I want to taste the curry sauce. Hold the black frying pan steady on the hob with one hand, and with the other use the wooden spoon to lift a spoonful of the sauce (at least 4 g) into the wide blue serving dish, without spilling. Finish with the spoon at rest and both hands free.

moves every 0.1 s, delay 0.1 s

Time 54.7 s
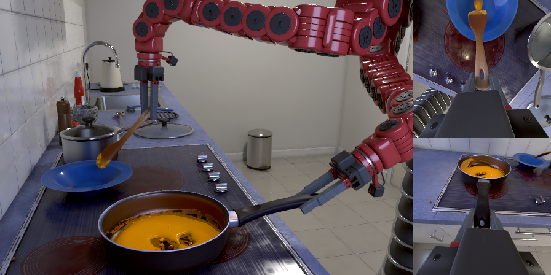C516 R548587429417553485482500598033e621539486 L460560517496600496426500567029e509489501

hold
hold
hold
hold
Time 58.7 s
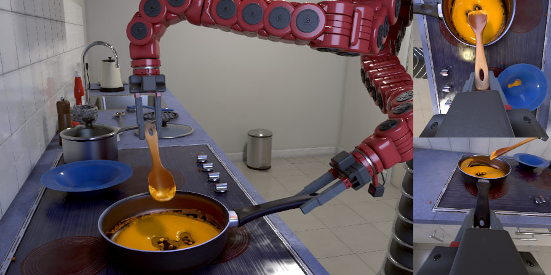C516 R548587429417553485482500598033e622539486 L468561467505598481404500473029e514489476

hold
hold
hold
hold
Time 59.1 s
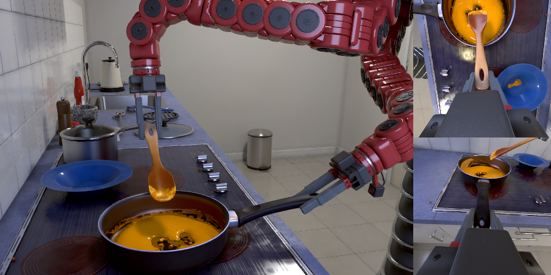C516 R548587429417553485482500598033e622539486 L468561467505598481404500473029e514489476

hold
hold
hold
hold
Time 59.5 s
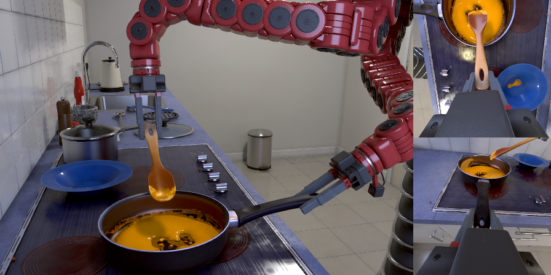C516 R548587429417553485482500598033e622539486 L468561467505598481404500473029e514489476

hold
hold
hold
hold
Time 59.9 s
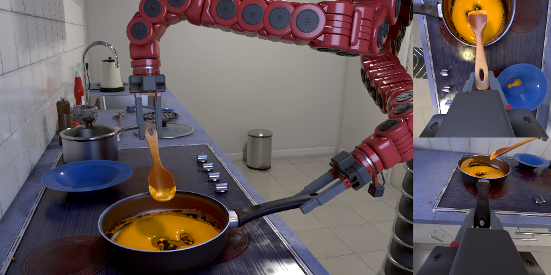C516 R548587429417553485482500598033e622539486 L468561467505598481404500473029e514489476

hold
hold
hold
hold
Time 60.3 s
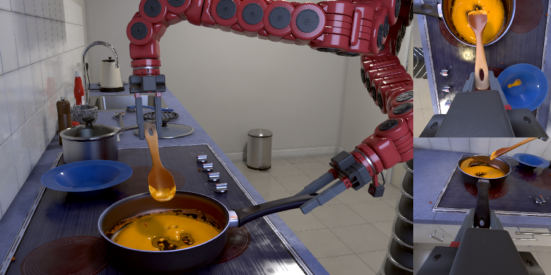C516 R548587429417553485482500598033e622539486 L468561467505598481404500473029e514489476

hold
hold
hold
hold
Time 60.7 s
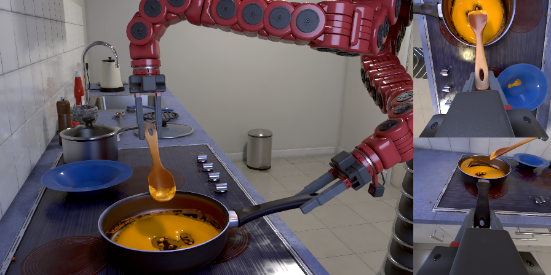C516 R548587429417553485482500598033e622539486 L468561467505598481404500473029e514489476

hold
hold
hold
hold
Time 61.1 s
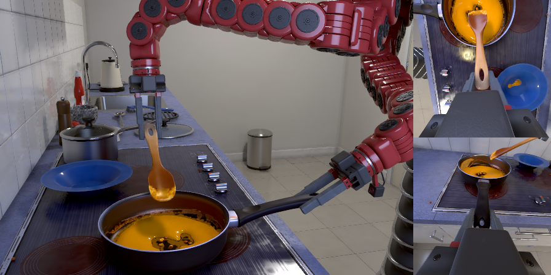C516 R548587429417553485482500598033e622539486 L468561467505598481404500473029e514489476

hold
hold
hold
hold
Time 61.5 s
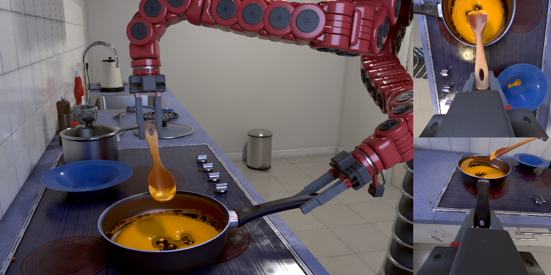C516 R548587429417553485482500598033e622539486 L468561467505598481404500473029e514489476

hold
hold
hold
hold
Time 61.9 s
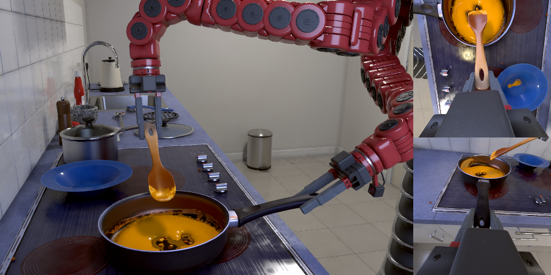C516 R548587429417553485482500598033e622539486 L468561467505598481404500473029e514489476

hold
hold
hold
hold
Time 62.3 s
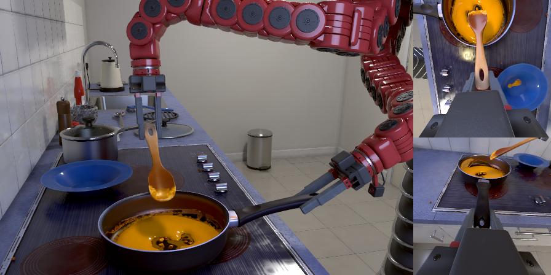C516 R548587429417553485482500598033e622539486 L468561467505598481404500473029e514489476

hold
hold
hold
hold
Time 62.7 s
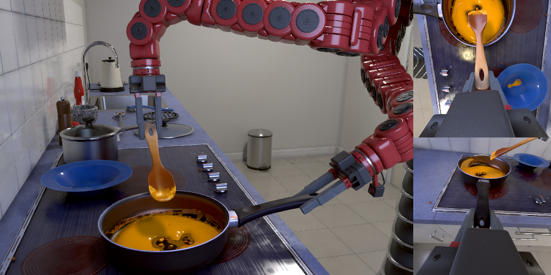C516 R548587429417553485482500598033e622539486 L468561467505598481404500473029e514489476

hold
hold
L502509505505500501500
L502519509509501503500
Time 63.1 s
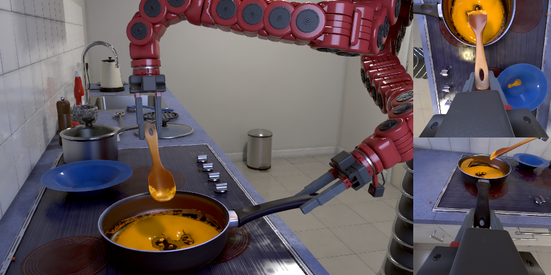C516 R548587429417553485482500598033e622539486 L468561467505598481404500473029e514489476

L502527508512501503500
L503527503510501503500
L504521496507501502500
L505516490502500501500
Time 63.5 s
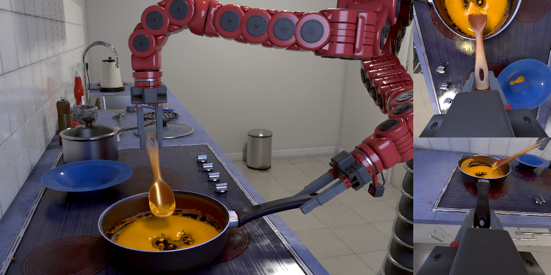C516 R548587429417553485482500598033e622539486 L468570469502600493403500474029e517497470

L507519480494500499500
L510525470486500497500
L513524459484500497500
L514518452486500498500
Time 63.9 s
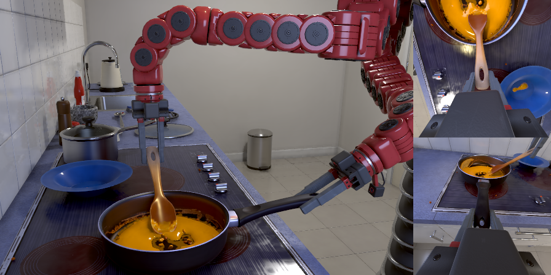C516 R548587429417553485482500598033e622539486 L470578461504599486403500474029e516498470

L516512447490500498500
L516511448491500498500e503509483
L513513458490500497500e499511491
L508514470488500498500e494514502
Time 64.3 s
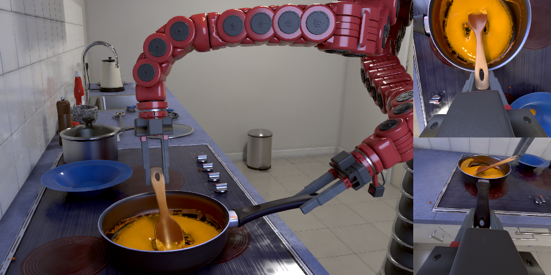C516 R548587429417553485483500598033e622539486 L475584444507596474403500474029e517500465

L505515483486501497500
L504513491486501497500
L504510496487500497500
L503506497488500498500
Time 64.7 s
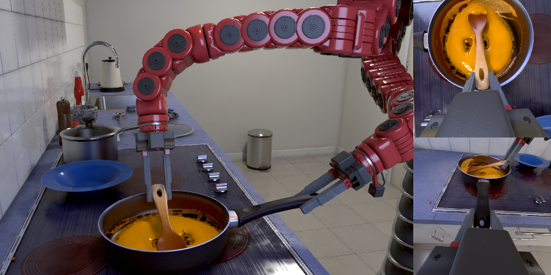C516 R548587429417553485482500598033e622539486 L476589438510591460403500475029e513503470

L502504498487500498500
L503503498486500497500
L503502498486500497500
L502500499487500497500
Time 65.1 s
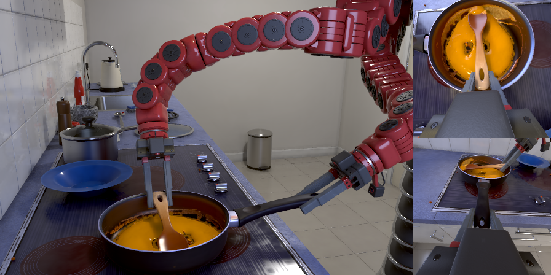C516 R548587429417553485482500598033e622539486 L477592437513584447403499475029e510508477

L502497499487501497500
L503493500486501496500
L505487502484503496500
R502499501 L505481503482505496500
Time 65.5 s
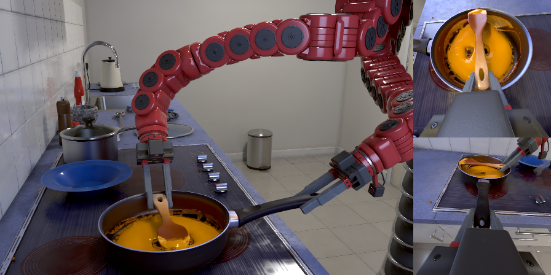C516 R548587429417553485482500598033e622539486 L477591436516574435403499476029e508512484

L505476505483507497500
L505474506486508498500
L505477505491507498500
L505483503
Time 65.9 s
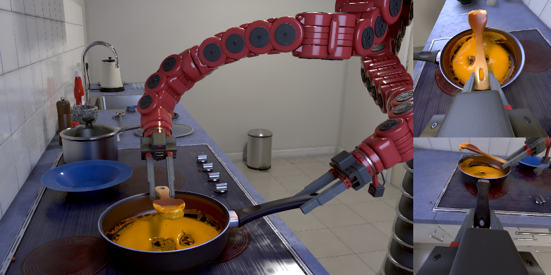C516 R548587429417553485482500598033e622539486 L478584438512561421401499484029e509510493

L503490502498502500500
hold
hold
hold
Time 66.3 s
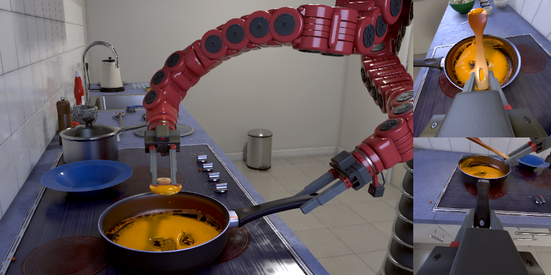C516 R548587429417553485482500598033e622539486 L479581438510558419401499487029e510508494

hold
hold
hold
hold
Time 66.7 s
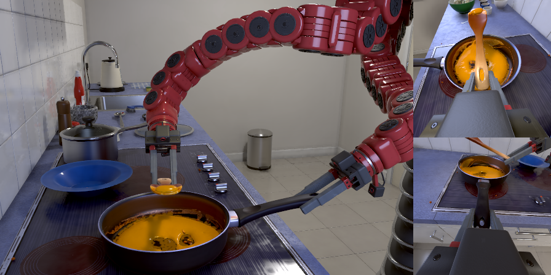C516 R548587429417553485482500598033e622539486 L479581438510558419401499487029e510508494

hold
hold
hold
hold
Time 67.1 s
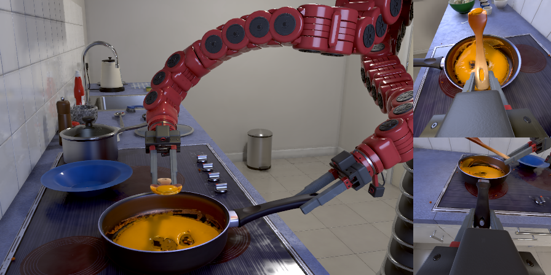C516 R548587429417553485482500598033e622539486 L479581438510558419401499487029e510508494

hold
hold
hold
hold
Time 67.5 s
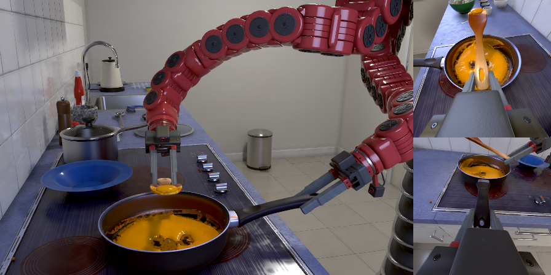C516 R548587429417553485482500598033e622539486 L479581438510558419401499487029e510508494

hold
hold
hold
hold
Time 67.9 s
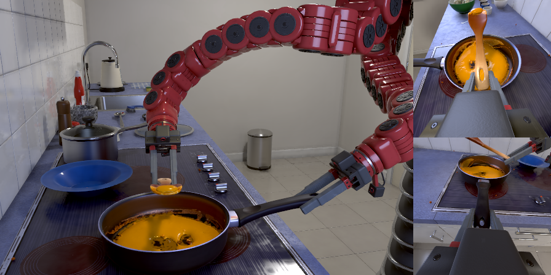C516 R548587429417553485482500598033e622539486 L479581438510558419401499487029e510508494

hold
hold
hold
L497498507500502500500
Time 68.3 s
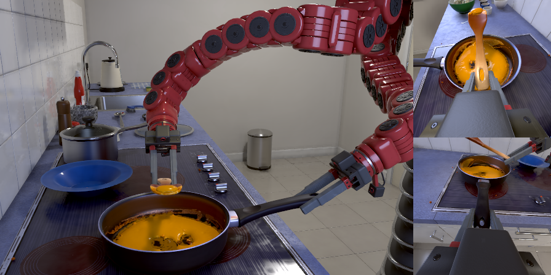C516 R548587429417553485482500598033e622539486 L479581438510558419401499487029e510508494

L491498515500504500500
L481498529501508500500
L474498541501511500500
L468498551501515500500
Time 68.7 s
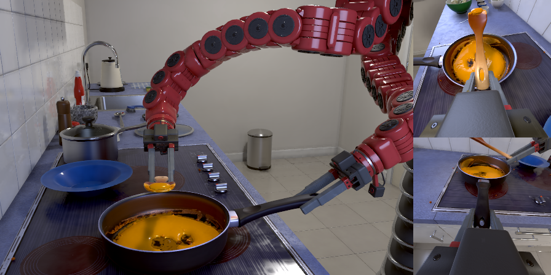C516 R548587429417553485482500598033e622539486 L475581444506559419400499492029e510509499

L466498556501516500500
L467498559501516500500
L470498560502516500500
L472498563502516500500
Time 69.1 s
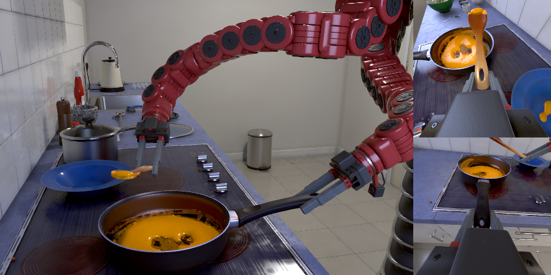C516 R548587429417553485482500598033e622539486 L463581463492560420401500510029e509511511

L474498564502516501500
L477498565501516500500
L480499565501516500500
L482498566501516500500
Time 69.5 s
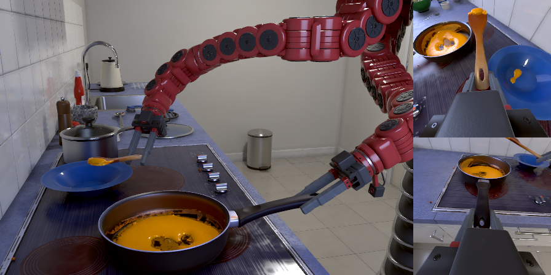C516 R548587429417553485482500598033e622539485 L454581485477562425404500529029e510513523

L485498567501515500500
L488498567501515500500
L491499566502515500500
L494498560503515499500
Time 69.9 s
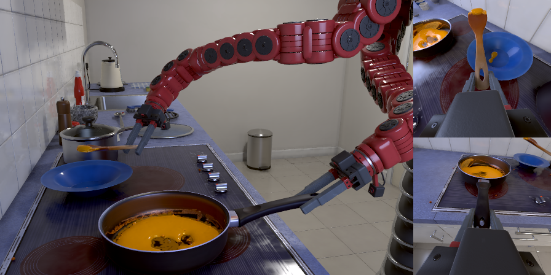C516 R548587429417553485482500598033e622539485 L448581508465563431411500545029e513516536

L497497549506513497500
L502496531510512493500
L506495513514510490500
L510494499516509488500
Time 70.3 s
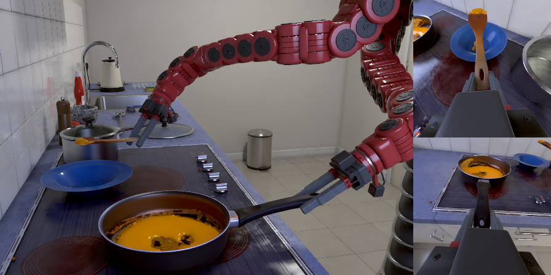C516 R548587429417553485482500598033e622539485 L447581523458570442419500559029e515511537

L512494492517508486500
L510493488517508485500
L508492485517509484500
L507491482516509483500
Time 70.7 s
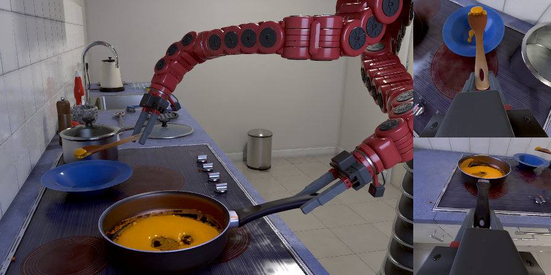C516 R548587429417553485482500598033e622539485 L450579521465585461425500567029e514505522

L506490481516510484500
L506489481515509484500
L504489482515509484500
L504489482513508485500
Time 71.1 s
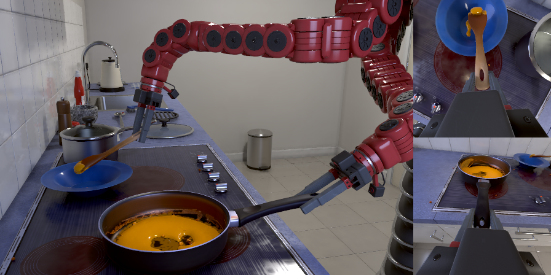C516 R548587429417553485482500598033e622539485 L451576515479596481433500575029e510503507

L501489484511507486500
L501490486509506488500
L499489490508504490500
L499490493506503493500
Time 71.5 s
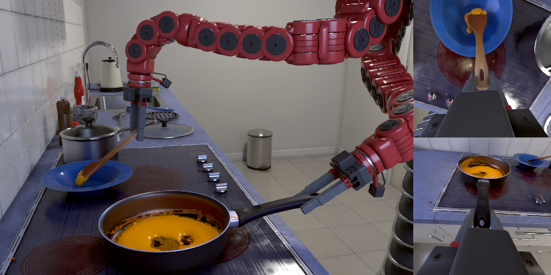C516 R548587429417553485482500598033e622539485 L451573510494600495440500580029e503500501

L500490496504502495500
L501492498502501497500
L502493500501500498500
L503494501501500498500
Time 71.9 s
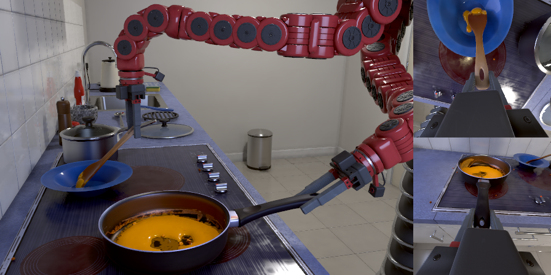C516 R548587429417553485482500598033e622539485 L451571508500600501442500581029e499495500

L504495502
L506495502501500499500
L507496503
L509496504501500499500
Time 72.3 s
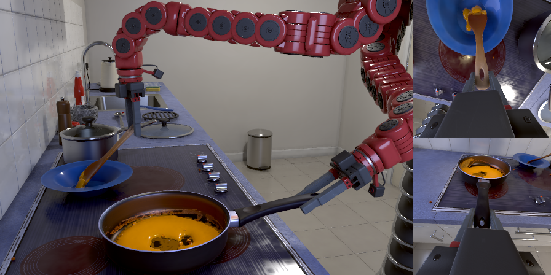C516 R548587429417553485482500598033e622539485 L451569509502600502442500581029e499495500

Re498498500 L509497505e502500498
L509497507e503494498
Re498498499 L510498506e503488498
L511497506e503489497
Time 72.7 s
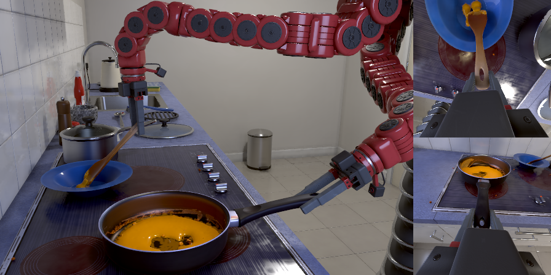C516 R548587429417553485482500598033e622539486 L454569510503600502442500581029e500495500

Re498496498 L511496505500500499500e504493497
L510494506e505496497
L510494507
L508491508499498501500
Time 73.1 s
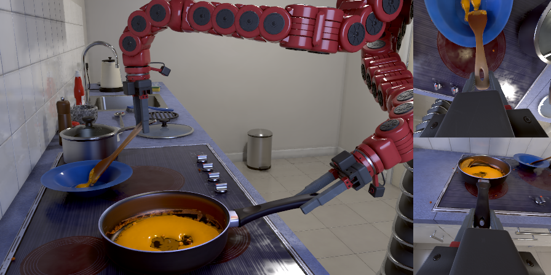C516 R549587429417553485482500598033e622539486 L457568512503600502442500581029e503491499

L507491511497496504500
L504495513494493508500e513501511
L501499516491491511500e517509517
L497502520489489513500e516516526
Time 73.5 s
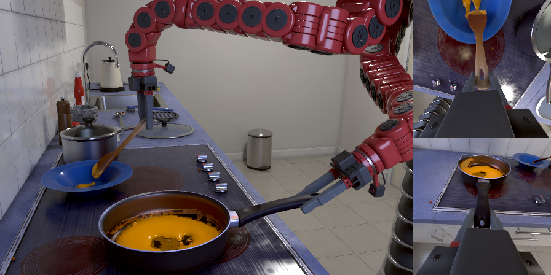C516 R548587429417553485482500598033e622539486 L458566516498600498438501578029e507490502

Re499498499 L492502522488487514500e513515534
Re499498498 L488501522488485513500e506513540
L486502517488483512500e500507541
L487501503490482510500
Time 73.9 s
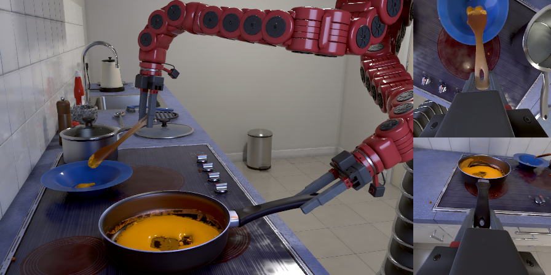C516 R548587429417553485482500598033e622539485 L455567523485597483426500567029e510495515

L491500485492480507500
L500498462495478504500
L506497445498477502500
L512496433500476501500
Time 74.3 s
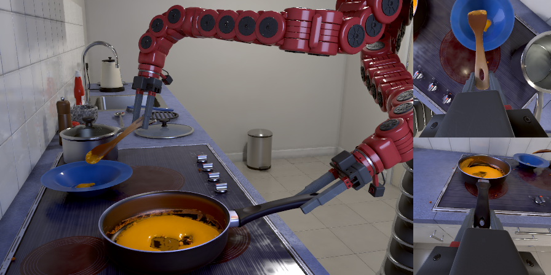C516 R548587429417553485482500598033e622538485 L452568517484594471412500548029e508495515

L516497430501476500500
Re498499500 L519497431501475499500e501498455
L521497433500475499500e503496455
L524497435500475499500e505496455
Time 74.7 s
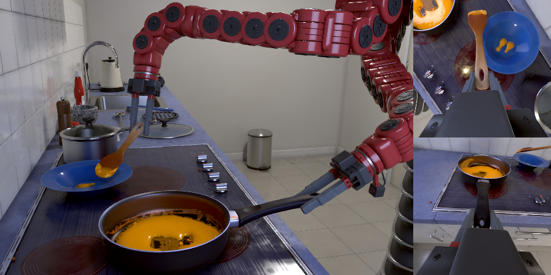C516 R548587429417553485482500598033e622539486 L457567494492595469402499521029e510495499

L527497436500476499500
L529498439501476499500
L528503442501477500500
L523511450501480500500
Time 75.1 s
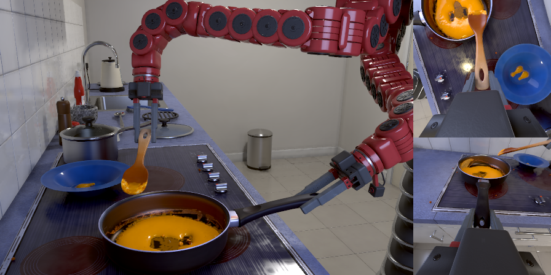C516 R548587429417553485482500598033e621538485 L466567472502595468400499492029e513495484

L516521459501484500500
L509532472501489500500
L503537481501493500500
L501534490500496501500
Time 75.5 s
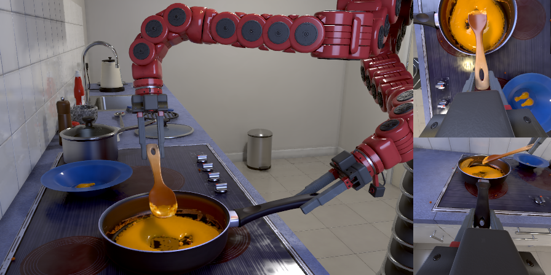C516 R548587429417553485482500598033e621538485 L471575459508595471404500474029e513501476

L500525493
L500515497
L501508498499500501500
hold
